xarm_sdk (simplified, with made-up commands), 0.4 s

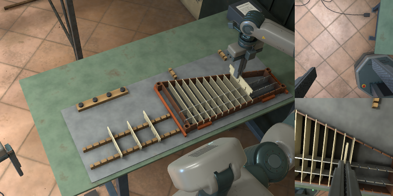R 444 -579 110, 0 1 -100, -21 -98 -1, 2. L 505 363 239, 0 0 -100, 0 -100 0, 128. Base. Camera -139 324 1257, 49 -38 -79, -61 -79 0
right.set_servo_cartesian([444.3, -579.5, 109.7, -179.2, 0.1, -11.9])
right.set_gripper_position(12)
left.set_servo_cartesian([504.8, 363.3, 238.6, 179.9, 0.1, 0.0])
left.set_gripper_position(850)
base.move(0.0, 0.0, 0.0)

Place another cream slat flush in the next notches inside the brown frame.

right.set_servo_cartesian([433.6, -628.9, 79.1, -179.9, 0.0, -11.9])
right.set_gripper_position(0)
left.set_servo_cartesian([504.9, 363.3, 238.5, 180.0, 0.2, 0.0])
base.move(0.1, 0.0, 0.0)
